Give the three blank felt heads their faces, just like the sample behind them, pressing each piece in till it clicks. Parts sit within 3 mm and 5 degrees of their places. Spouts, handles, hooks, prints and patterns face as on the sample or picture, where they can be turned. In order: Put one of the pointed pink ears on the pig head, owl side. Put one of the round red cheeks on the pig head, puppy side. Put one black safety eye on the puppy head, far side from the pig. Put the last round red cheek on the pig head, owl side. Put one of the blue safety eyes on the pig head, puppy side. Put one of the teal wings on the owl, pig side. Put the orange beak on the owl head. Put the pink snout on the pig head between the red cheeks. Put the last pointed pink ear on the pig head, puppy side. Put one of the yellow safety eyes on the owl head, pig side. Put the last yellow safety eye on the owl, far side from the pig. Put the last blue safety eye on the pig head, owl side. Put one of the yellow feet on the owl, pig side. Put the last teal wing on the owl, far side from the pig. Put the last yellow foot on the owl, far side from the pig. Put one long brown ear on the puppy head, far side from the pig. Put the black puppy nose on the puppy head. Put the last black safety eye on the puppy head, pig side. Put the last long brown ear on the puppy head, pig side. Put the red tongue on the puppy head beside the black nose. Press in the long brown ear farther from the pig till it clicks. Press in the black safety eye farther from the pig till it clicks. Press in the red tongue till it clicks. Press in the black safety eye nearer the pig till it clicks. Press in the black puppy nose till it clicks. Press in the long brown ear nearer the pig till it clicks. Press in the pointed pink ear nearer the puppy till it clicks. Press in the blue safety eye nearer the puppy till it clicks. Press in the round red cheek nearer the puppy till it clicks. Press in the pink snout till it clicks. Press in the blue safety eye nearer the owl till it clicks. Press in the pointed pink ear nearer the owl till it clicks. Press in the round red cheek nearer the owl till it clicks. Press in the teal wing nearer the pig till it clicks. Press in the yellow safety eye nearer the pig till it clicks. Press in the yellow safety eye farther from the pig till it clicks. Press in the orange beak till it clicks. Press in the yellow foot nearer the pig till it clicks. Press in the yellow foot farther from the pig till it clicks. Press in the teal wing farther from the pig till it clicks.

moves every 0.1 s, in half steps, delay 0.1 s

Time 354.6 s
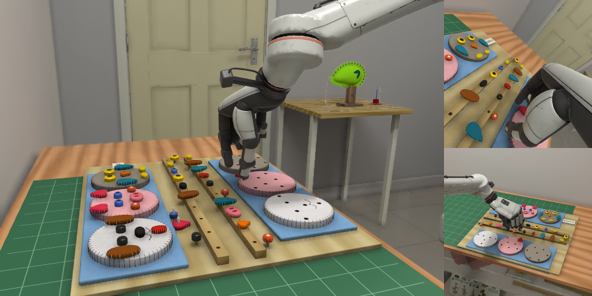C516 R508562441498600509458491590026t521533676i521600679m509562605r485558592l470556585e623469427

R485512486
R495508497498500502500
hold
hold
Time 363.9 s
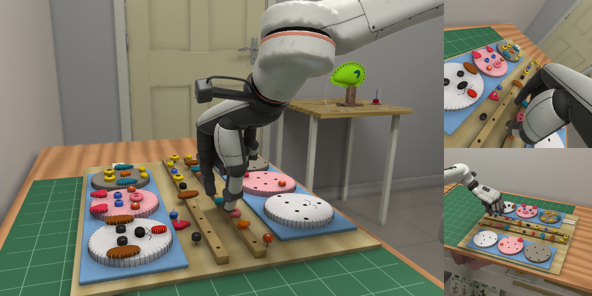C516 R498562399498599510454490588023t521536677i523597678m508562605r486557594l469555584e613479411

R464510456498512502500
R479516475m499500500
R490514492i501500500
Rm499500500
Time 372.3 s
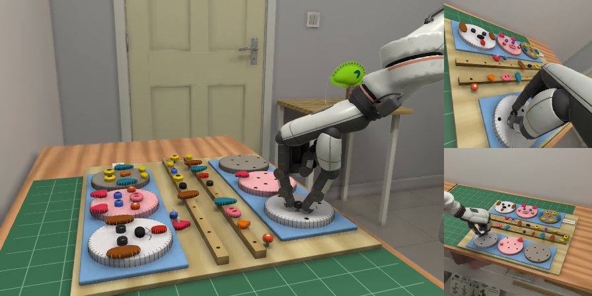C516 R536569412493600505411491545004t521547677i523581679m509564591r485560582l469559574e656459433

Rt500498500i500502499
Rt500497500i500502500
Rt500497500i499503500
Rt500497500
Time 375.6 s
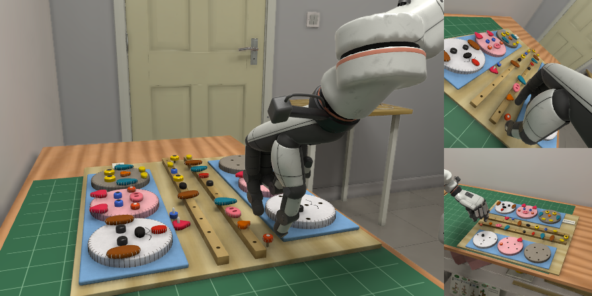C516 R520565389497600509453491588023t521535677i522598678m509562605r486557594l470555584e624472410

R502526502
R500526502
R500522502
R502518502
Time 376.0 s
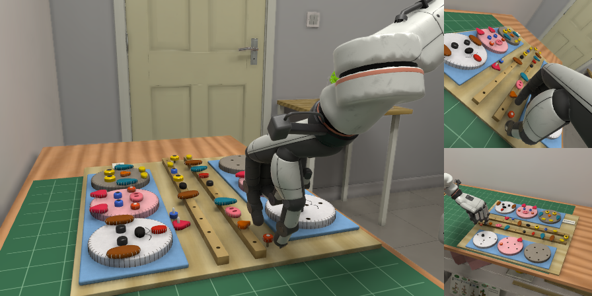C516 R520571389497600509453491588023t521535677i522598678m509562605r486557594l470555584e622474409

hold
hold
R500498502
hold
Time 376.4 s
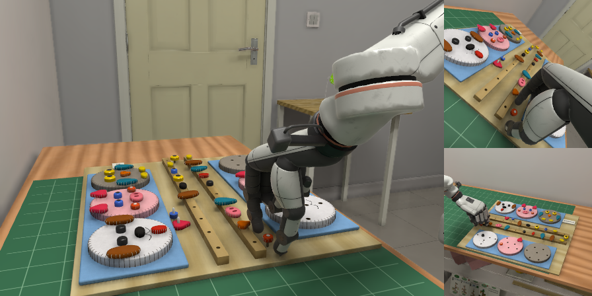C516 R520573389497600509453491588023t521535677i522598678m509562605r486557594l470555584e622474409

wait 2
Rt500506500i500494500
hold
Rt500506500i500494500
Rt500505500i500493500
Rt500504500i500493500
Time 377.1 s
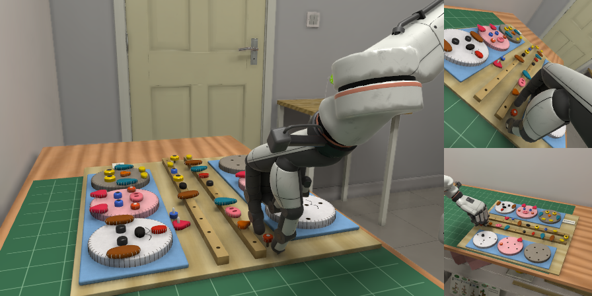C516 R520573389497600509453491588014t522541677i522592679m509562606r486557594l470555584e622474409

Rt500504500i501493500
Rt500505500i501493500
Rt500505500i501493500
Rt500505500i501493500
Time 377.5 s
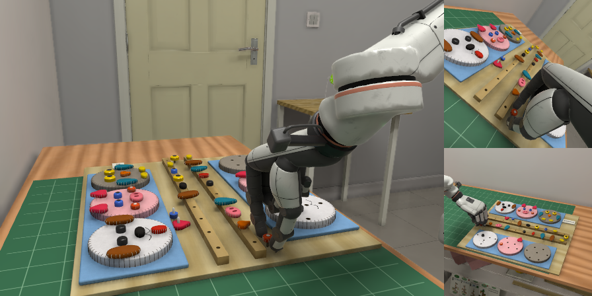C516 R520573389497600509453491588005t522547677i523583679m509562606r486557594l470555584e622474409

Rt500502499i500496499r500500499
Rt500506498i501493497m500500497r500501497l500501498
Rt500507498i501493497m500499495r500500496l501500496
R500494502t500510498i501492498r500500496l501501496
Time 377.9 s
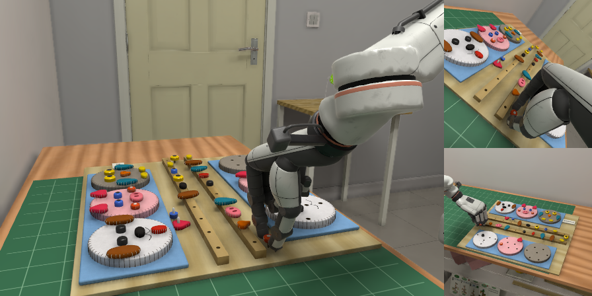C516 R520573389497600509453491588003t521547677i523580678m509562604r486557593l470556583e622474409

R500486502t501509498i501493498m500500495r500500496l501501496
R502476502m500500495r500500496l501501496
R502464502r500500496l500501497
R502458514498496500500i501492498m500500496r500501496l500501497
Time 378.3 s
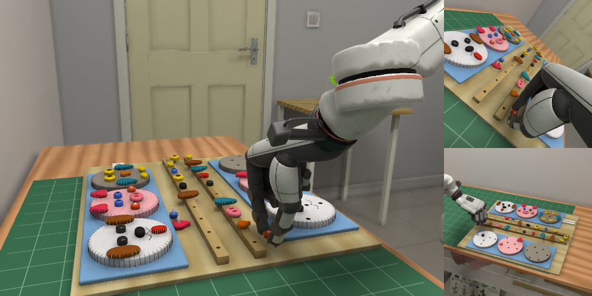C516 R520571389497600509453491588002t521548677i523580679m509562599r486557588l470557579e623473409

R504458536500490500500m500500496r500501496l500501497
R507468564500480500500
R509482588500470500500m500501497r499501498l500501498
R513492607500464500500
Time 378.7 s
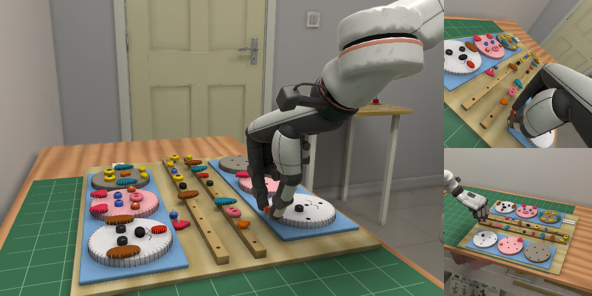C516 R520563396497600509446491583002t521548677i523580679m509562594r486558583l470558575e629468415

R514498613498462500500m500501498r499502499
R513498611500462502500
R514498613500462502500
R516498613500464502500
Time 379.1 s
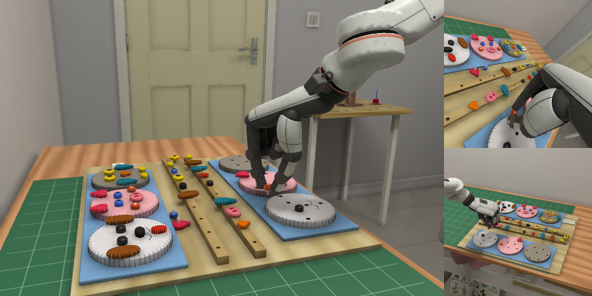C516 R523562423495600506422492562003t521548677i523580679m509563592r486559582l469559574e648460431

R514498615500464502500
R512498602500466502500
R510498581500474502500
R509500565502480502500
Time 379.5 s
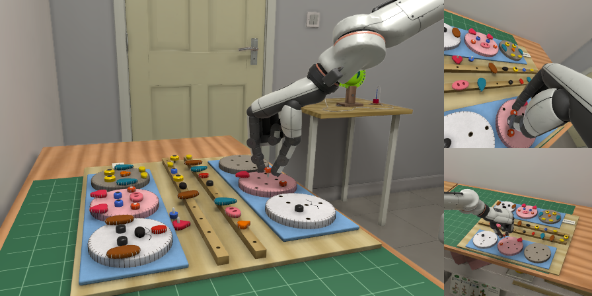C516 R526562443494600504409493541003t521548677i523580679m509563592r486559582l469559574e656459435

R509500561502480502500
R505500554500482502500
R504502548500482500500
R505506538502486500500
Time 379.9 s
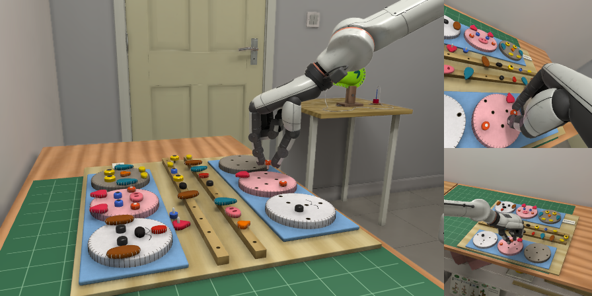C516 R527563456492600503404492526003t521548677i523580679m509563592r486559582l469559574e658459437

R503510530502492502500
R503512518
hold
R502500502500502500500
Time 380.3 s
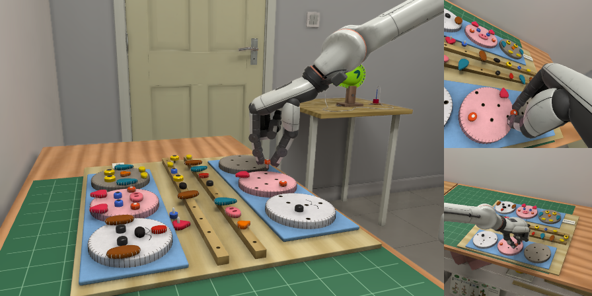C516 R528565463492600503402491519003t521548677i523580679m509563592r486559582l469559574e656459438

hold
R502500500
R500502500
R500508498
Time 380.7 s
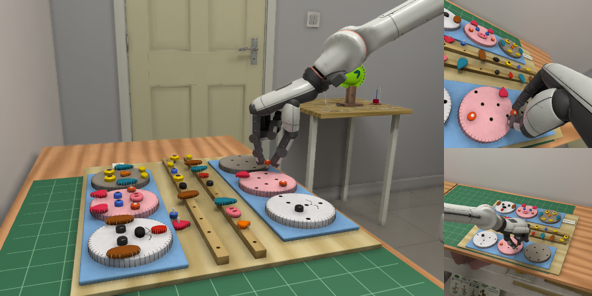C516 R528565463492600503402491520003t521548677i523581679m509563592r486559582l469559574e656459438

R498514498500498500500
R500514500
R500510500
R500508500
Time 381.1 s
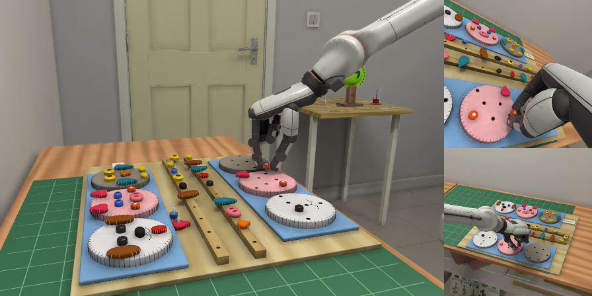C516 R527568463492600503402492519003t521548677i523581679m509563592r486559582l469559574e655459438

R500506500
hold
hold
Rt502505499i501495499
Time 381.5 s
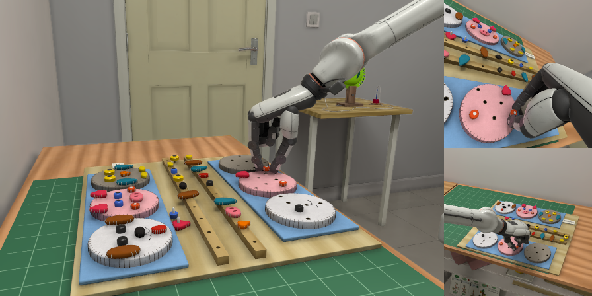C516 R527569463492600503402492519003t521548677i523581679m509563592r486559582l469559574e654459438

Rt500501500i500499500
Rt500499500i500501500
Rt500498500
Rt500497500i500502499
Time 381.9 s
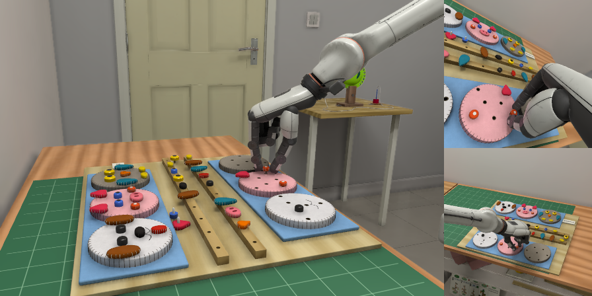C516 R527569463492600503402492519004t521547677i522582680m509563592r486559582l469559574e654459438

Rt500496500i500502499
Rt500494500i499507499m500500503r500499503l500499502
Rt500494500i499506500m500497506
R502500500i499503500m500497507r501496505l501496505
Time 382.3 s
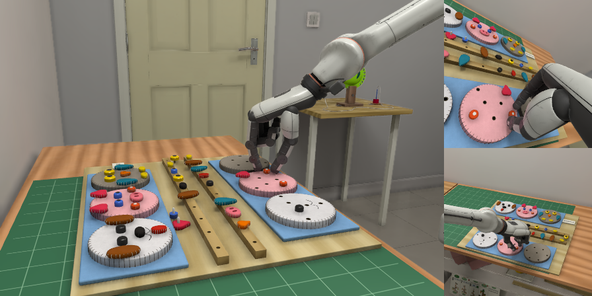C516 R527569463492600503402492519010t521544676i522588678m510563594r486558584l469558576e654459438

Rt500496500m499498506r500497505l501497505
Rm499499505r500498505l501498505
hold
Rm500500503r500500503l501500503
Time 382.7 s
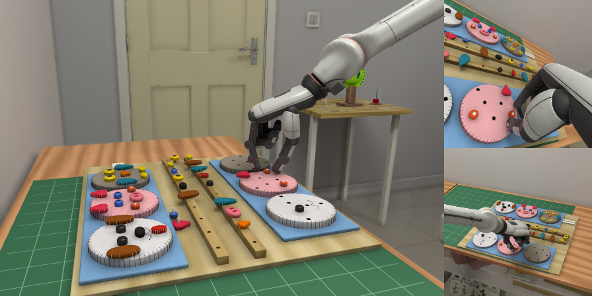C516 R527569463492600503402492519011t521542676i522588678m509560602r486556591l470555582e654459438

Rm500501503r500501502
Rt500499501i501499500r500501502l501500502
R500496500m499501502r500501502l500501502
R500482500m499502502
R498470498t500501500
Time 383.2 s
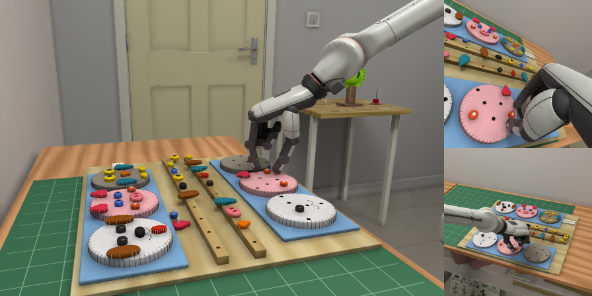C516 R527568463492600503402492519012t521541677i523588679m508561605r486557593l470555584e655459438

R490462490500498500500t500503500
R476468476500492498500t500505500
R452480456500486498500
R437494440499480496500
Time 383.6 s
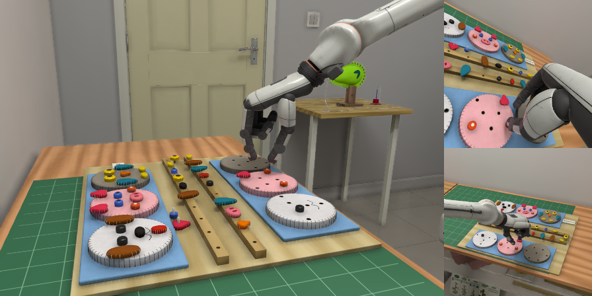C516 R522561458493600503401492514009t521545677i523587679m508562606r486557593l470556585e652459438

R427498431497478496500
R425498430497478496500
R425498430500476498500
R425498428498476498500
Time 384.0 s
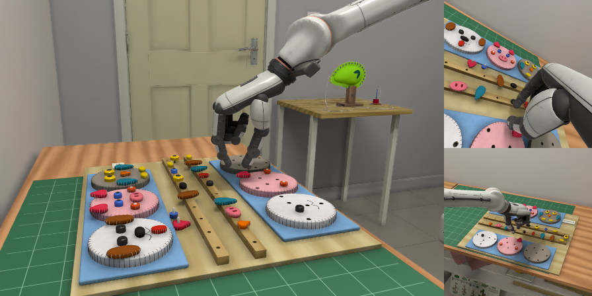C516 R505561443497600502400497496008t521546677i523587679m508562606r486557594l470556585e637463438

R427498427498478498500
R427498429498478498500
R427498429498478500500
R432498435498480500500
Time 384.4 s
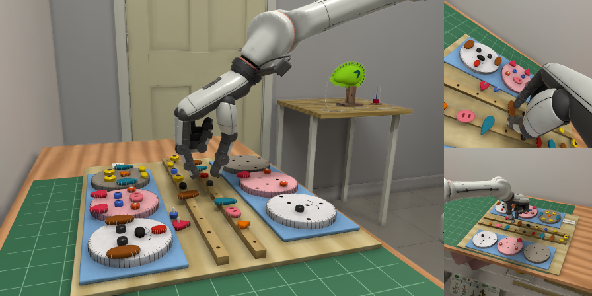C516 R491561429500600501402500481008t521546677i523587679m508562606r486557594l470556585e624468437

R442498445498482500500
R458500459498486500500
R476504476498492502500
R488506490
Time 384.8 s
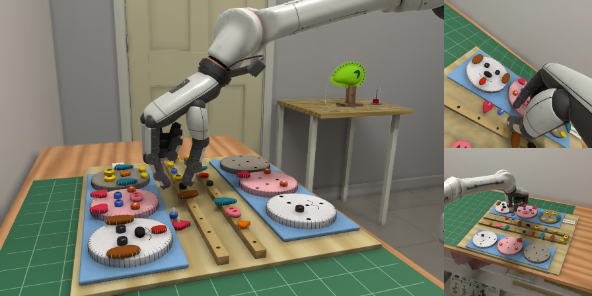C516 R479562417501600501405502469008t521546677i523587679m508562606r486557594l470556585e609477434

R495502497
hold
R502498500500500500500
hold
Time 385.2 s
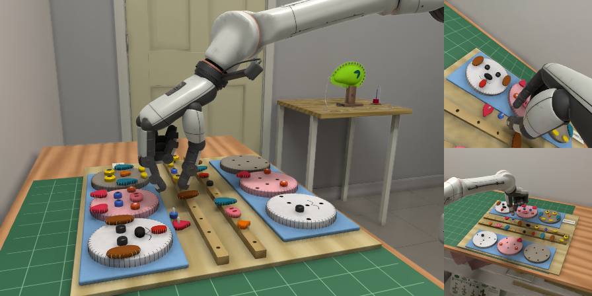C516 R478562417500600501405501469008t521546677i523587679m508562606r486557594l470556585e609478434

hold
R503506495t500501500i500499500
R506514489
R506516487
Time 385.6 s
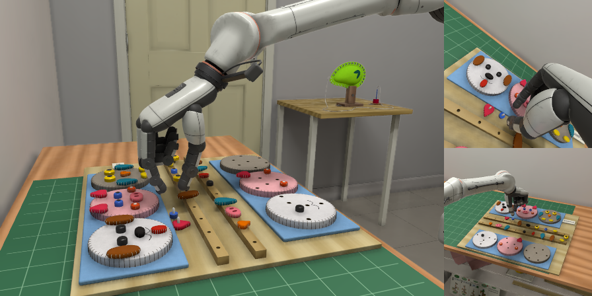C516 R478564416501600501405501469007t521546677i523587679m508562606r486557594l470556585e609478434

R505512491
R503506495
hold
hold
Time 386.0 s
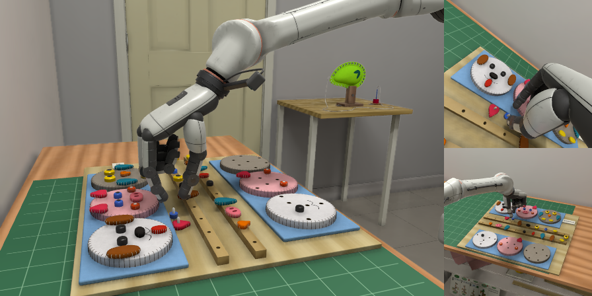C516 R479566414501600501405501469007t521546677i523587679m508562606r486557594l470556585e609478433

R502508500
R502520500
R502526500
R502520502
R502516502
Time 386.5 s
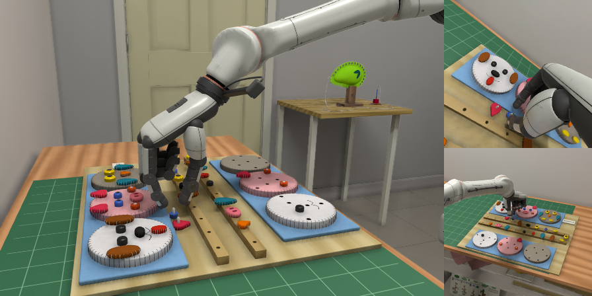C516 R479570414501600501405501469007t521546677i523587679m508562606r486557594l470556585e608478433

R500512500i499500500m501500500
R502508500
hold
hold
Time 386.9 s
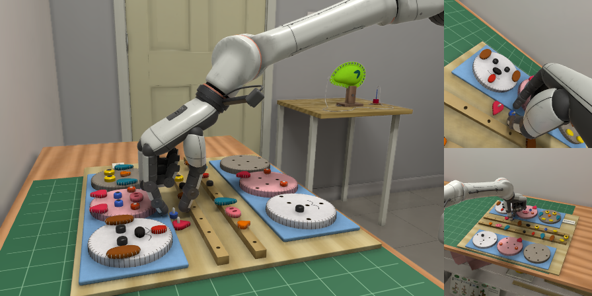C516 R479573414500600501405501469007t521547677i522586678m509562606r486557594l470556585e607479433

hold
Rt500506500i501494500
hold
Rt500506500i501493500
Rt500506500i501493500
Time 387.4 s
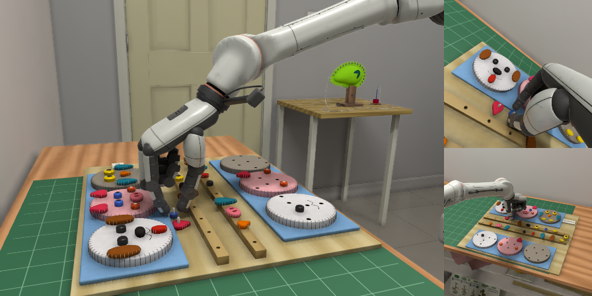C516 R479572414500600501405500469000t521551677i523582679m509562606r486557594l470556585e607479433

Rt500505500i501493500
R502502502t500506499i501493499
R502500502t500503499
R502496500t500504498i500494498m500500496r500501497l500500497
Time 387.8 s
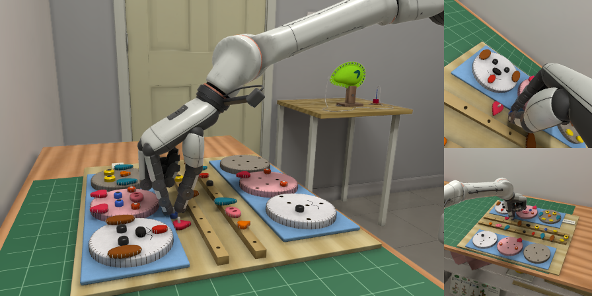C516 R479572414500600501405501469000t521555677i523577679m509562606r486557594l470556585e607479433

R502492500m500499495r500500496
R502486500r500500496l501500496
R502480502m500500496r500501496l501501496
R502472502
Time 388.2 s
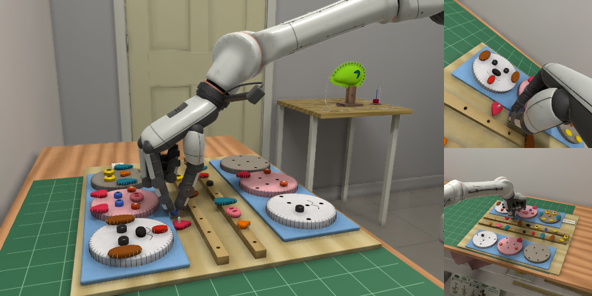C516 R479571414500600501405501469000t521555677i523577679m509561601r486557590l470556581e608479433

R500470500i501496499m500501497r500501497l500501498
R500476500
R502486500
hold
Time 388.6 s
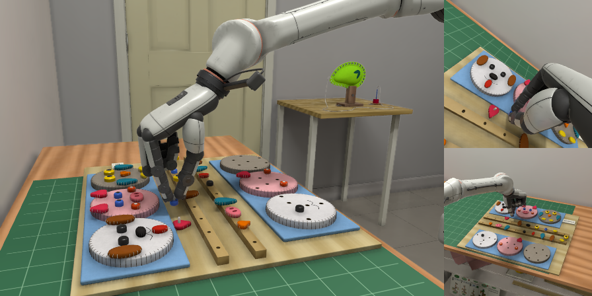C516 R479565414500600501405501469000t521555677i523577679m509562598r486558586l470557578e609478433

hold
hold
R504486501
R511474502
R532474507
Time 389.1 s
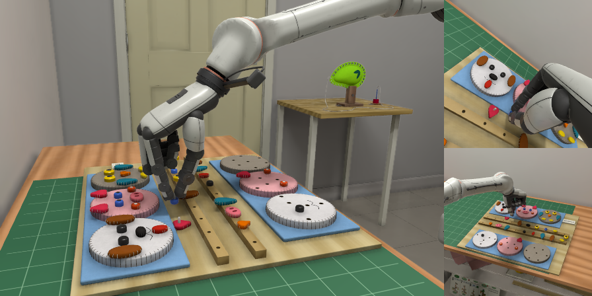C516 R479564414500600501405501469000t521555677i523577679m509562598r486558586l470557578e610477433

R550488510
R546506510
R530524507
R515530504
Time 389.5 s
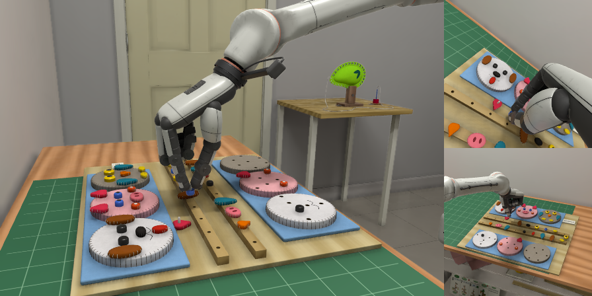C516 R488563416500600501405500469000t521555677i523577679m509562598r486558586l470557578e617472434

R504520501
R502510500
R502502500
hold
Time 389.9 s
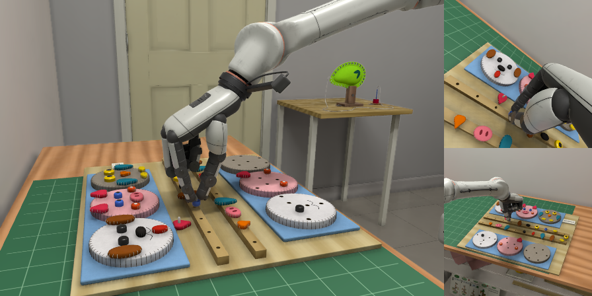C516 R489567416500600501405501469000t521555677i523577679m509562598r486558586l470557578e617472434

hold
R502504502
R502508502
R502508500
R500504500
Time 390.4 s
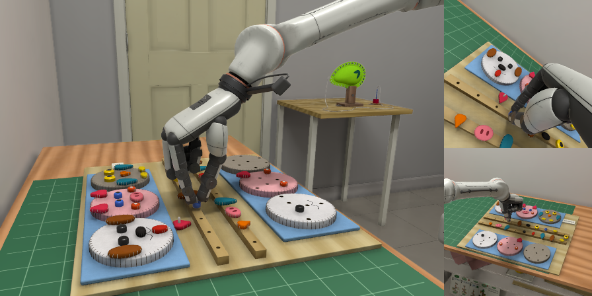C516 R489569416501600501405501469000t521555677i523577679m509562598r486558586l470557578e617472434

R502502500
hold
hold
Rt501504499i500496498m500500499r499501500
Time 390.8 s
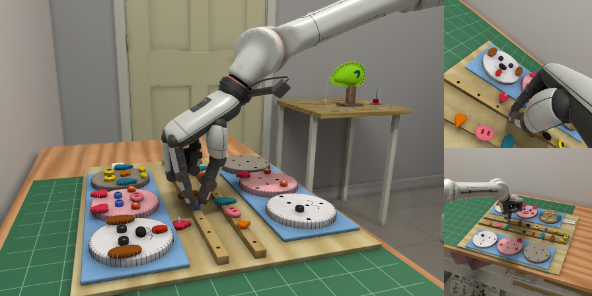C516 R489569416501600501405501469000t521555677i523577679m509562598r486558586l470557578e617472434

Rt501503499i500497498r500501500
Rt500501500i500499500m500499500r500500499
Rt500499500i500500501m500500501r500499500
Rt500498500i500501500
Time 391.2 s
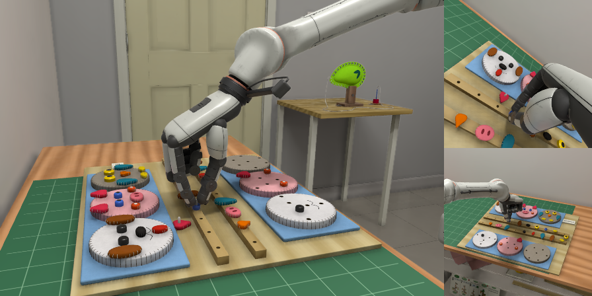C516 R489569416501600501405501469000t521555677i523578679m509562597r486558586l470557578e616472434

Rt500498500i500502500
Rt500498500i499507501
Rt500495499i498514501m500500501r500500501l500500501
Rt500489499i499512497m500500504r500500503l500500502
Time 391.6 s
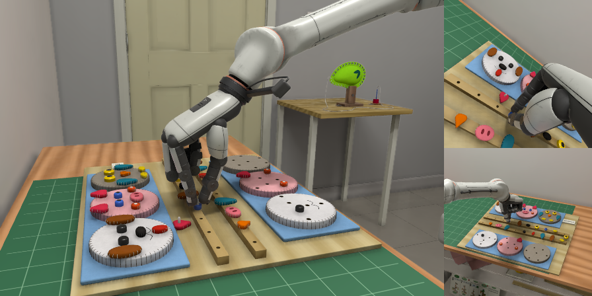C516 R489569416501600501405501469000t521551677i523576679m509562598r486557586l470557578e616472434

Rt500484500i498518498m500499506r500501504
Rt500486500i499515499m500500503r500501504l500500502
Rt500494500i499511501m500500503r500500503l500500502
Ri500503500r500500503l500500502
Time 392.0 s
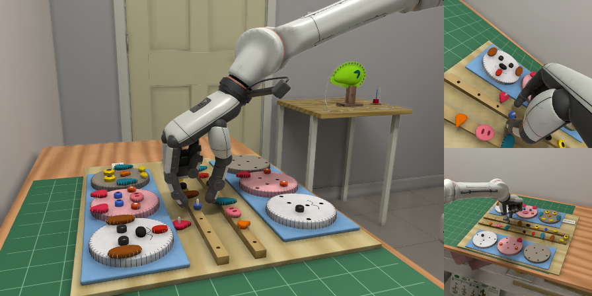C516 R489569416501600501405501469020t521537677i521594678m509562603r486558590l469557581e616472434

Rm499500502r500499502l500500502
Rr500499502
Rl501499501
Rm500500501l501499501
hold
Rl501499501
R502500500504500501500
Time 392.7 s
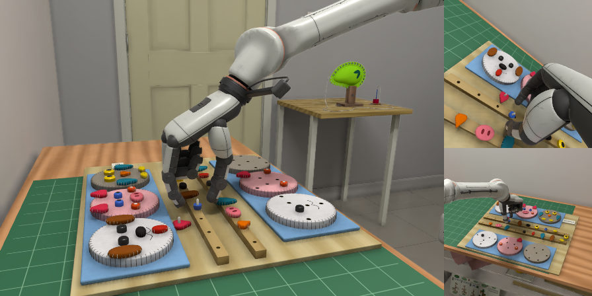C516 R489569416501600501405501469023t521536676i522598678m509562605r486557594l470556584e616472434

R502500498511500504500
R503502495519498507500
R505502493526498510500
R505504491530500511500
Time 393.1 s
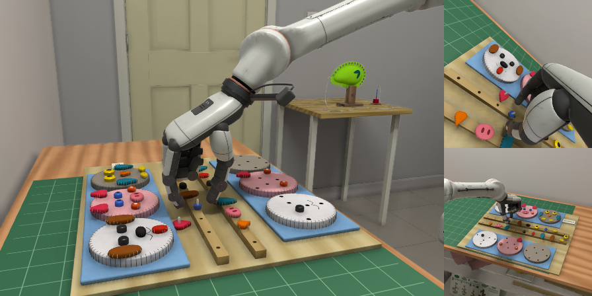C516 R489570416496599514405501468023t521536676i522598678m509562605r486557594l470555584e618471431

R504504489534500510500
R504506489534498510500
R505504491535498512500
R507506493535498512500
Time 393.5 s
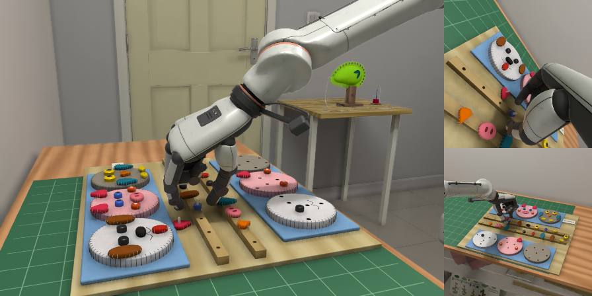C516 R489571415488592538405501468023t521536676i522598678m509562605r486557594l470555584e620471426

R505506491535498512500
R505508491534500510500
R505510493534500510500
R505510495535498512500
